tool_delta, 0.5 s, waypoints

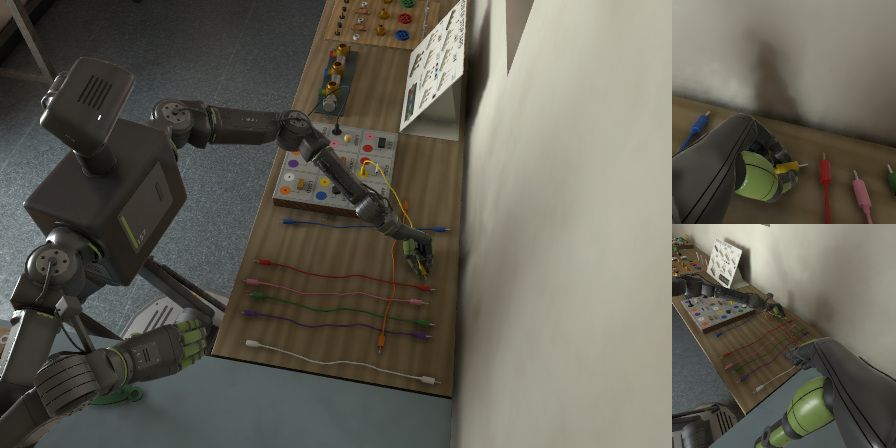R -277 869 382, -17 87 47, 94 -1 34, 96, tips 15 -12 123, 21 106 124, 4 106 125, -13 107 122, -28 104 102. L 261 1234 745, 22 70 -68, -95 1 -30, 1, tips 17 -35 124, 16 -59 126, 7 -44 73, -10 -40 64, -21 -39 58. Base. Camera 1247, 2 81 59, 100 -2 0

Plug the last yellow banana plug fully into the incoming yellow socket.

R501501500t500500500 L511501488499499499499t499495499i500506498m500500494r500500494l500500495 B500501500
